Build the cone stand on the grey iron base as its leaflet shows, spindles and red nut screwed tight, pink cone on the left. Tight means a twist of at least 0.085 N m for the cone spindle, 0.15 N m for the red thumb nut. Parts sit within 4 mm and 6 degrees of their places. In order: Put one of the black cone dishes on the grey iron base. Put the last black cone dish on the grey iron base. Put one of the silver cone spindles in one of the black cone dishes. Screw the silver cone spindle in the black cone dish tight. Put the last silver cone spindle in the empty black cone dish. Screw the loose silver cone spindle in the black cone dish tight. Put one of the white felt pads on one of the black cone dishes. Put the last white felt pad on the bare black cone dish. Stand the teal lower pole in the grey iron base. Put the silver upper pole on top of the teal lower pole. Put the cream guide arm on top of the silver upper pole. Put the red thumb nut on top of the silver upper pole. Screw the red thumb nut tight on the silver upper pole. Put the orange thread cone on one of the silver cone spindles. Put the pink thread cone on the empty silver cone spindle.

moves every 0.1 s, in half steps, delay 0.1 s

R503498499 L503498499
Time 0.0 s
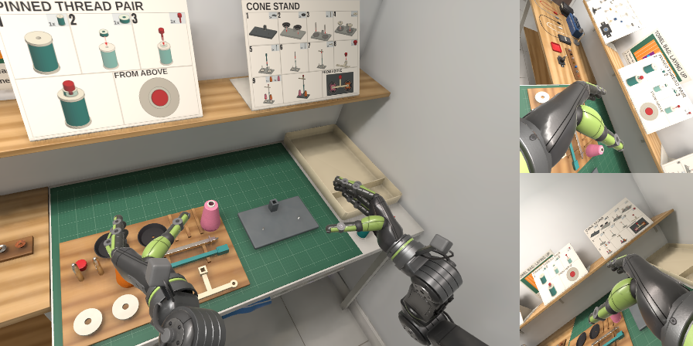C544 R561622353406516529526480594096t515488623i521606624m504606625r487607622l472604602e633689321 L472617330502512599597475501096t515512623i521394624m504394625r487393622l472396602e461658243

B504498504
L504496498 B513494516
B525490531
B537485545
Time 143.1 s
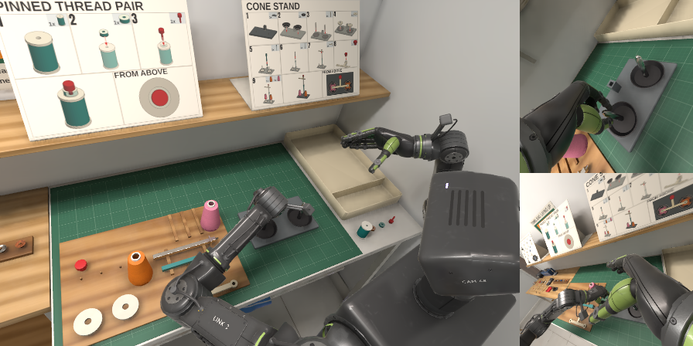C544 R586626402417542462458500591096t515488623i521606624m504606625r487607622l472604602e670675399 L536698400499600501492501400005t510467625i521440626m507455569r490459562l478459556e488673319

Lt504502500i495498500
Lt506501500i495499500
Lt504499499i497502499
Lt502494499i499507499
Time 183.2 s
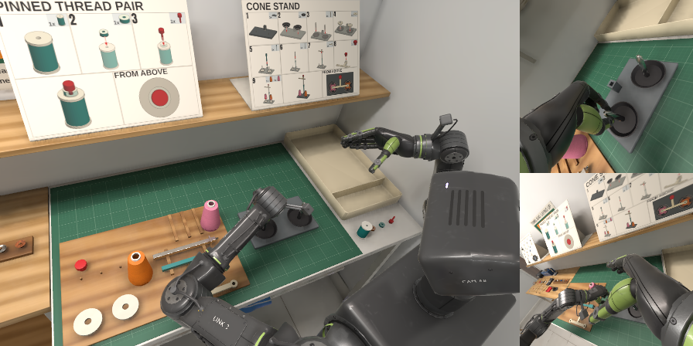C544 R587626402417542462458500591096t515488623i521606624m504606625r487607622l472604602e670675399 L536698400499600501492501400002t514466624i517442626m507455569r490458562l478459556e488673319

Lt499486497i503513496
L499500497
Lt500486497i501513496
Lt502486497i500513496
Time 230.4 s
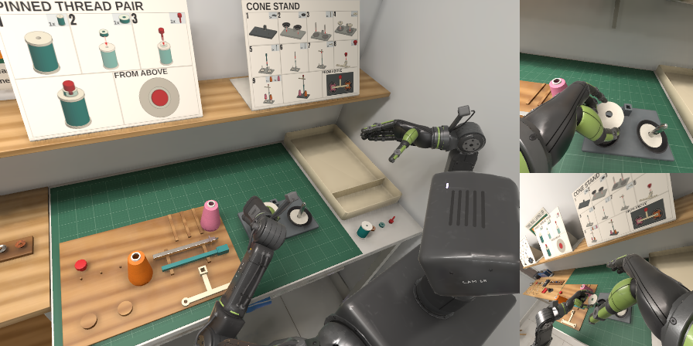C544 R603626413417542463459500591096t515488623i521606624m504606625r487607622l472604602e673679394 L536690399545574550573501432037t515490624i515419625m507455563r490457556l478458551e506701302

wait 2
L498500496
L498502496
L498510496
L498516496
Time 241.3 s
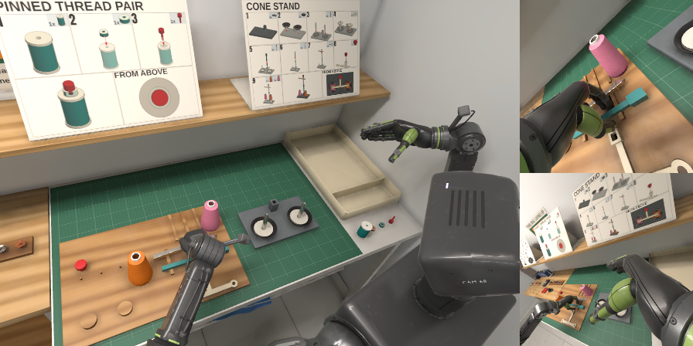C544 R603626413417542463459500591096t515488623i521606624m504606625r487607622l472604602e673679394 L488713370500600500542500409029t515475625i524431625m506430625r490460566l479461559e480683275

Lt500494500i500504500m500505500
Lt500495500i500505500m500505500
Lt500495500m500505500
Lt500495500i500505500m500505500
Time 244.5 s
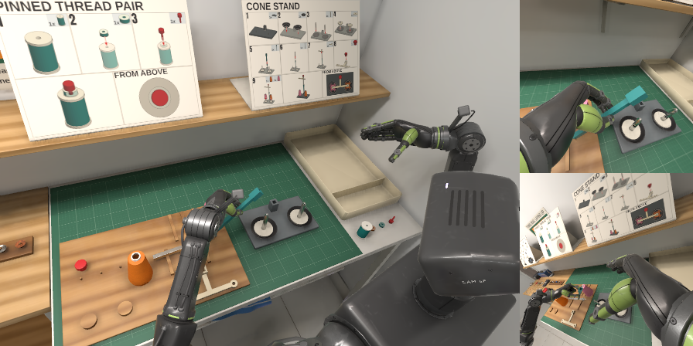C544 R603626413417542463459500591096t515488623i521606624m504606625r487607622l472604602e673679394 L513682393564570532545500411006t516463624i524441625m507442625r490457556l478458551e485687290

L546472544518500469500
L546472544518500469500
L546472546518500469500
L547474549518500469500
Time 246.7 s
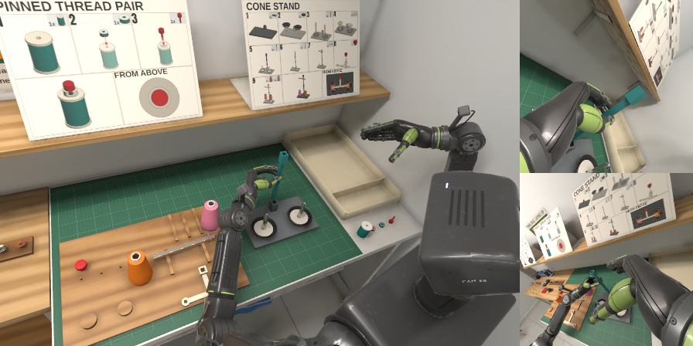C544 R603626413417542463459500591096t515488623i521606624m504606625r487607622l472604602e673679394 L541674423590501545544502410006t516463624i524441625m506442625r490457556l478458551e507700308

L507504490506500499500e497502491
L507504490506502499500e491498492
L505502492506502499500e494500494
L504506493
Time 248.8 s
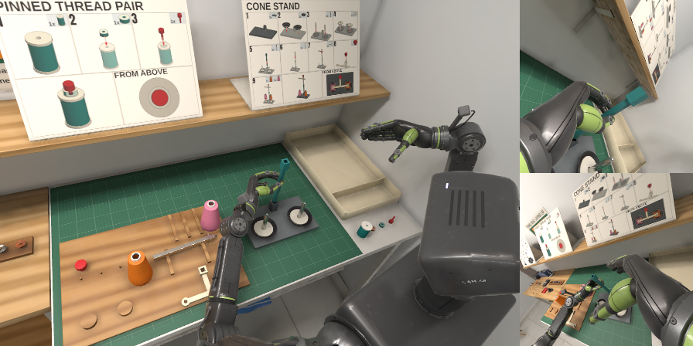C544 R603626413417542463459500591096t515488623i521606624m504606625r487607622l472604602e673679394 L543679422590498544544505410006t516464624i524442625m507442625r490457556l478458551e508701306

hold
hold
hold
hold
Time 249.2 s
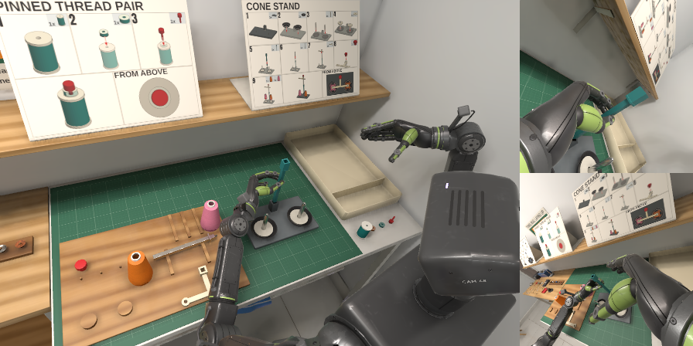C544 R603626413417542463459500591096t515488623i521606624m504606625r487607622l472604602e673679394 L543679422590498544544505410006t516464624i524442625m507442625r490457556l478458551e508701306

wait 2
L498496499
L498494499
L499494497497500501500
L498494496496500500500
L498496496496500500500
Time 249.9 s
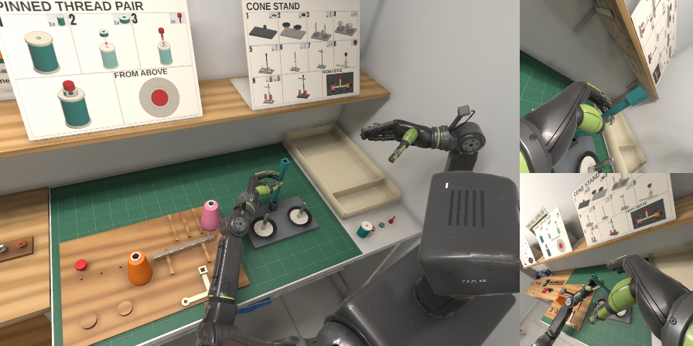C544 R603626414417542463459500591096t515488623i521606624m504606625r487607622l472604602e673679394 L543679422590499544544504410006t515464624i524442625m507442625r490457556l478458551e507701306

L499496497496500500500
L499498497
L499500497498500499500
L499502497
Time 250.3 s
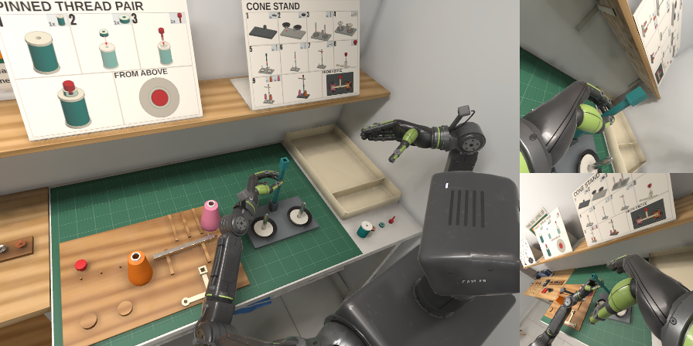C544 R603626413417542463459500591096t515488623i521606624m504606625r487607622l472604602e673679394 L542679422590500544544501410006t515464624i524442625m507442625r490457556l478458551e506700306

L499502497
L499502497
L499502497
L499504497
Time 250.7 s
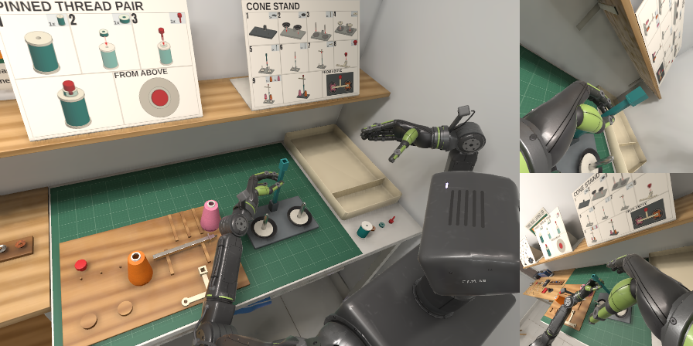C544 R603626413417542463459500591096t515488623i521606624m504606625r487607622l472604602e673679394 L542680422590500544544501410006t515464624i524442625m507442625r490457556l478458551e506700305

L499506497
L501506498
L501508498
L499508497
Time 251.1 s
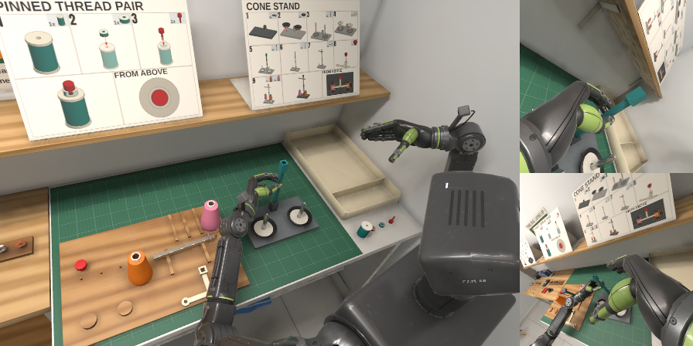C544 R603626413417542463459500591096t515488623i521606624m504606625r487607622l472604602e673679394 L542681422590500544544501410006t515464624i524442625m507442625r490457556l478458551e507701305

L499508497
L499508497
L499508497
L499506497
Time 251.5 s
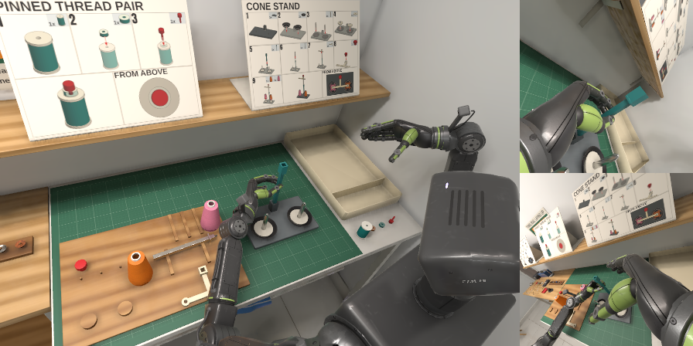C544 R603626413417542463459500591096t515488623i521606624m504606625r487607622l472604602e673679394 L542684422590500544544501410006t515464624i524442625m507442625r490457556l478458551e508702305

L499506497
L499508497
L499508497
L499508497
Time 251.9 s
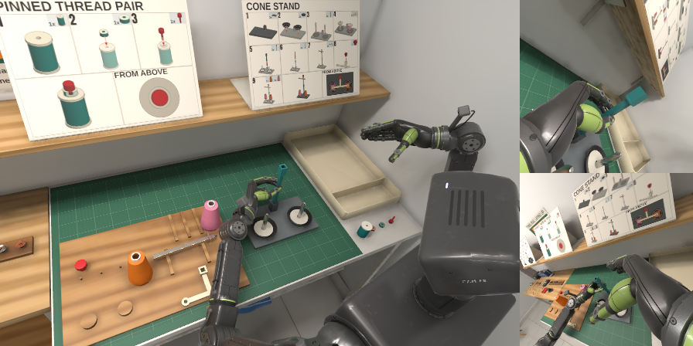C544 R603626413417542463459500591096t515488623i521606624m504606625r487607622l472604602e673679394 L542686422590500544544501410006t515464624i524442625m507442625r490457556l478458551e509702305

L499508497
L499506497
L499502497
L499502497
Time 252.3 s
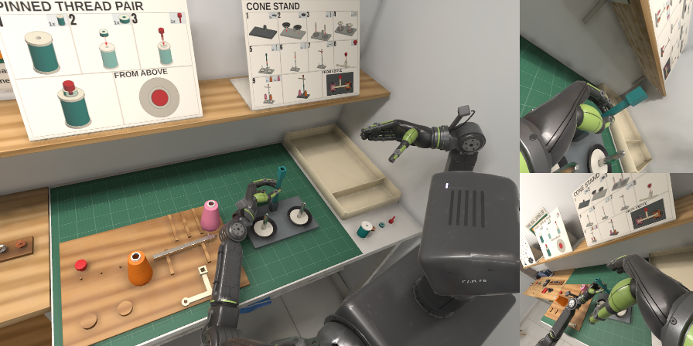C544 R603626413417542463459500591096t515488623i521606624m504606625r487607622l472604602e673679394 L542688422590500544544501410006t515464624i524442625m507442625r490457556l478458551e510703304

L499502497t504478492i498510496
L501502498
L501504498
hold
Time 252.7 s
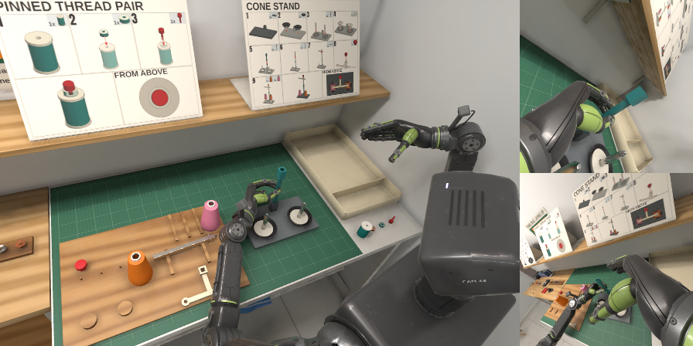C544 R603626413417542463459500591096t515488623i521606624m504606625r487607622l472604602e673679394 L542689422590500544544501410006t516464624i524442625m507442625r490457556l478458551e511703304

L499498497
hold
hold
L499498497
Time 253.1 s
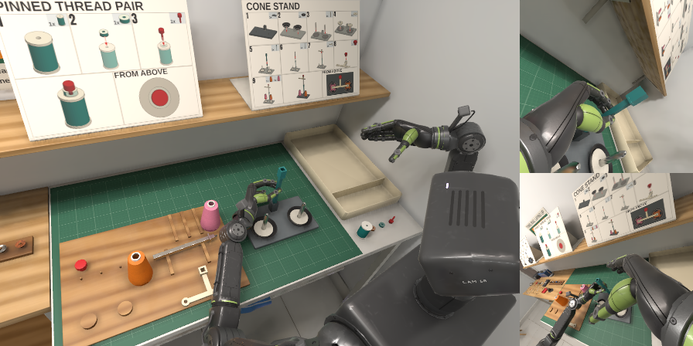C544 R603626414417542463459500591096t515488623i521606624m504606625r487607622l472604602e673679394 L542689422590500544544501410006t516463625i524442625m507442625r490457556l478458551e511703304

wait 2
Lt502484494i498508497m499509496
L498498496t500494498i499503499m500503499
Lt500501500i500499500m500499500
Lt500503500i500497500m500497500
Lt500505500i500495500m500495500
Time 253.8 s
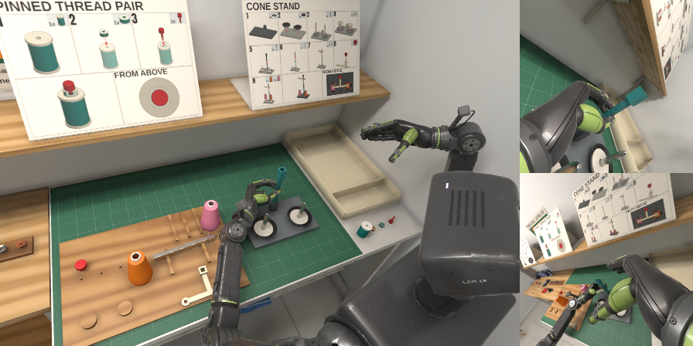C544 R603626413417542463459500591096t515488623i521606624m504606625r487607622l472604602e673679394 L542689422590500544544501410009t516465625i524441625m507441626r490457556l478458551e511703304

Lt500517499i500483500m500483499r500502504l501502503
Lt500520500i500482501m500481500l501503504
Lt499515500i500486500r500502507l500501504
Lm499494500r500500504l500501502
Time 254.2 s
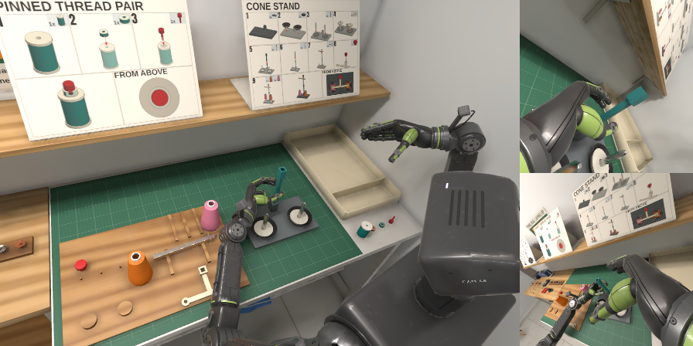C544 R603626413417542463459500591096t515488623i521606624m504606625r487607622l472604602e673679394 L542689422590500544544500410044t516482625i524424626m507423625r490459559l479460554e511703304

Lr500500504l500500502
hold
Lr500500502l500500502
Lr500500502
Ll500500502
L498498496r500501501
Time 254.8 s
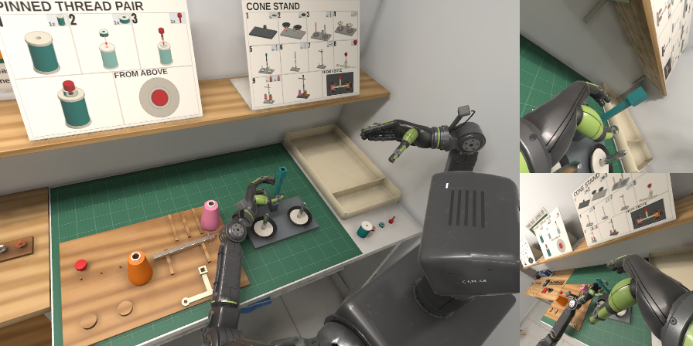C544 R603626413417542463459500591096t515488623i521606624m504606625r487607622l472604602e673679394 L542689422590500544544501410051t515486625i524420625m506420625r490459565l478460557e511703304

L490498493
L480498487l501500501
L472496484501500503500
L467496481497498508500
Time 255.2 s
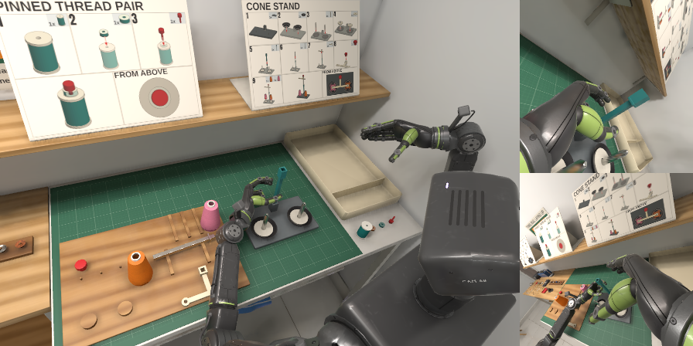C544 R603626414417542463459500591096t515488623i521606624m504606625r487607622l472604602e673679394 L539689420590500544544501410051t515486625i524420625m506420625r490460566l479460559e510704303

L466490476493496515500
L466486468489492521500
L464482463487490525500
L467478459484488528500
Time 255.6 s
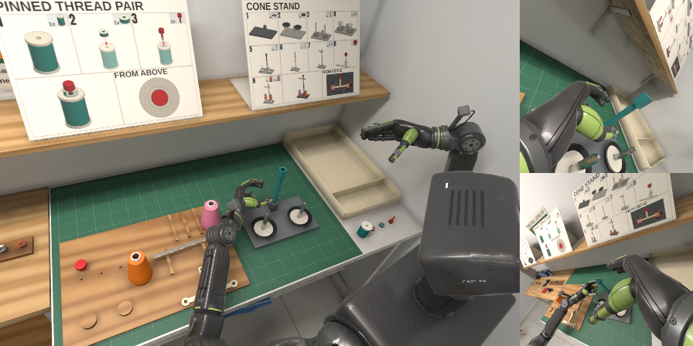C544 R603626413417542463459500591096t515488623i521606624m504606625r487607622l472604602e673679394 L532688415587515547548501412051t515486625i524420625m506420625r490460566l479460559e500700298

L469476456483486530500
L467480455484484528500
L467484455484484528500
L467486455483486530500
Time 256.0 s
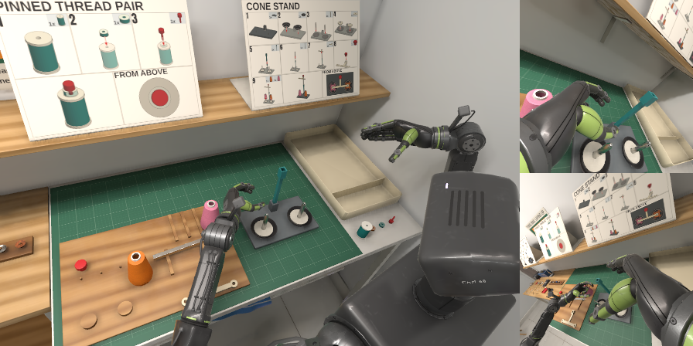C544 R603626413417542463459500591096t515488623i521606624m504606625r487607622l472604602e673679394 L524684406575539553557502418051t515486625i524420625m506420625r490460566l479460559e492695290

L464490456482488529500
L463492457482488529500
L461496458482490529500
L458500458479494529500
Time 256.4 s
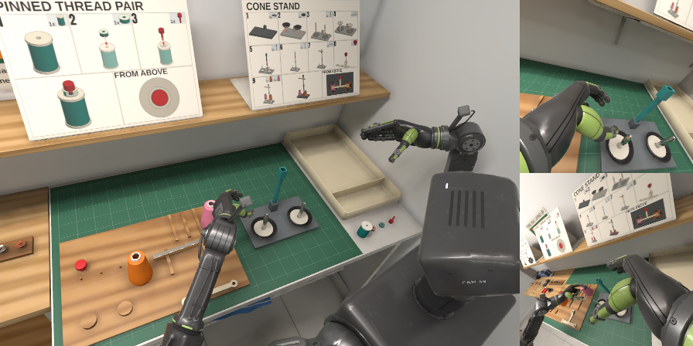C544 R603626413417542463459500591096t515488623i521606624m504606625r487607622l472604602e673679394 L515683397558561553565504424051t515486625i524420625m506420625r490460566l479460559e487691286

L453506458477496528500
L451508461477500528500
L448510466477504528500
L444514469475506527500
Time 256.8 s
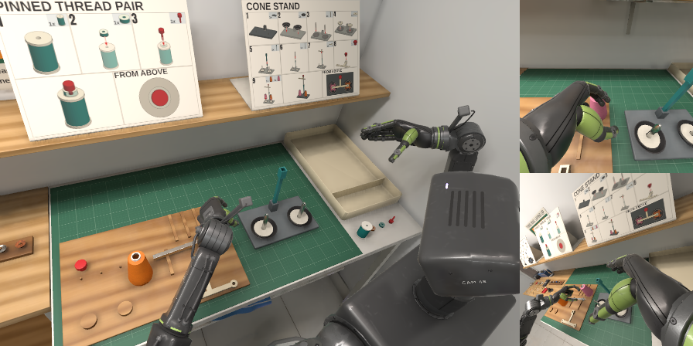C544 R603626413417542463459500591096t515488623i521606624m504606625r487607622l472604602e673679394 L504686388542580542565506424051t515486625i524420625m506420625r490460566l479460559e480683283

L443516470475510527500
L442518475477512525500
L442520479477514525500
L443520482478514526500
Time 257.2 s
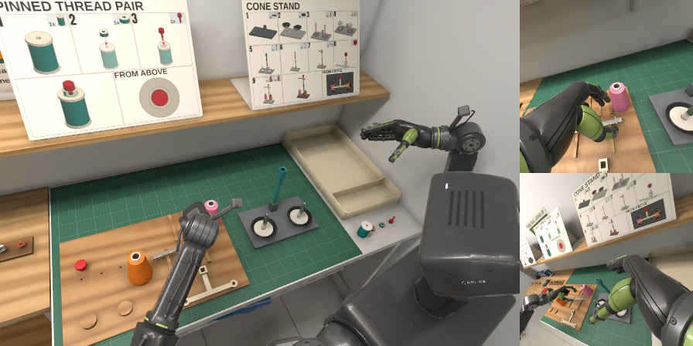C544 R603626413417542463459500591096t515488623i521606624m504606625r487607622l472604602e673679394 L491691381527593523558504419051t515486625i524420625m506420625r490460566l479460559e475675281

L443526485478514526500
L448530488481512526500
L460528491486508522500
L475526494488506518500
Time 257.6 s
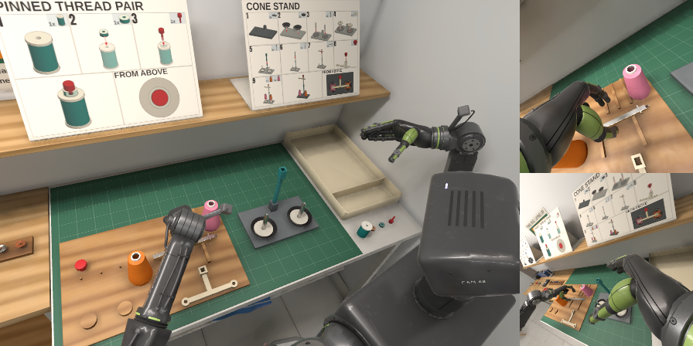C544 R603626413417542463459500591096t515488623i521606624m504606625r487607622l472604602e673679394 L478697378509599506549501413051t515486625i524420625m506420625r490460566l479460559e473671281

L486522496491504513500
L494518498493502510500
hold
hold
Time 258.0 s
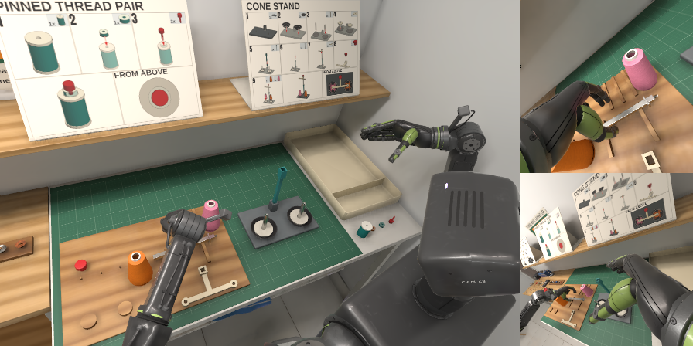C544 R603626413417542463459500591096t515488623i521606624m504606625r487607622l472604602e673679394 L475702377500600500547500412051t515486625i524420625m506420625r490460566l479460559e473671282

L501498498
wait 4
L500500500
hold
L501498498
